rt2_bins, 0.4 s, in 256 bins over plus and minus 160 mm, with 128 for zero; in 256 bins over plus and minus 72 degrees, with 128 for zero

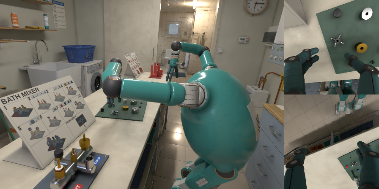R 345 -239 201, 0 -1 -100, 4 100 -1, 126, tips 0 -75 146, 12 74 147, -12 74 147. L 511 218 102, -1 2 -100, 14 -99 -2, 66, tips 0 42 145, 12 -41 146, -12 -41 147. Base. Camera -151 974 501, 50 -80 -33, -84 -54 5

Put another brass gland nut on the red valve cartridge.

0 128 128 128 128 128 128 0 128 128 128 128 128 128 128 128 128 138 57 105 128 127 106 120 128 128 128 128 128 128 128 128 128 128 128 128
